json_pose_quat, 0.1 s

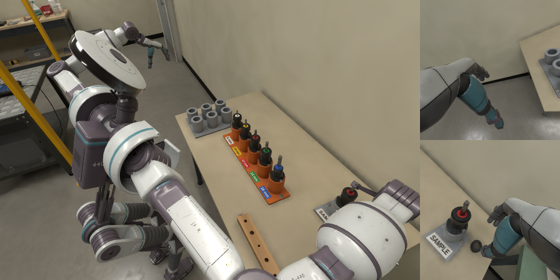R 595 -778 154, 0 0 -100, 100 -6 0, 70, tips 21 13 153, 34 103 154, 9 103 154. L 603 587 330, 0 0 -100, -100 0 0, 119, tips 22 14 152, 30 -130 154, 6 -130 154. Camera -47 -740 916, 44 59 -68, 74 -66 -10
{"right": {"position": [0.595, -0.778, 0.154], "rotation": [0.000, 0.728, 0.686, 0.001], "gripper": 0.070, "thumb": [0.021, 0.013, 0.153], "index": [0.034, 0.103, 0.154], "middle": [0.009, 0.103, 0.154]}, "left": {"position": [0.603, 0.587, 0.330], "rotation": [0.000, 0.707, -0.707, 0.000], "gripper": 0.119, "thumb": [0.022, 0.014, 0.152], "index": [0.030, -0.130, 0.154], "middle": [0.006, -0.130, 0.154]}}

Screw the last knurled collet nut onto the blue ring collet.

{"right": {"position": [0.594, -0.791, 0.104], "rotation": [0.001, 0.713, 0.701, -0.002]}}
